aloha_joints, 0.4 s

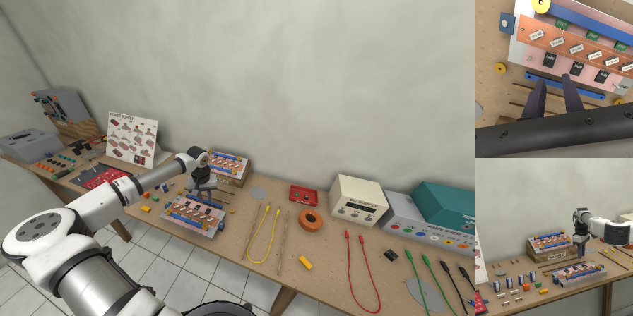R joints -53 96 93 108 86 85 131, 722 -2 93, 0 0 -100, 8 100 0, 25. Torso joints 611. Base. Camera 254 -22 638, 78 -21 -59, -25 -97 0
[-0.932, 1.669, 1.630, 1.881, 1.500, 1.484, 2.282, 0.23, 0.611, 0.000, 0.000, 0.000]

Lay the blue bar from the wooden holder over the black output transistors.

[-0.847, 1.673, 1.667, 1.671, 1.479, 1.468, 1.590, 0.23, 0.611, 0.000, 0.000, 0.000]
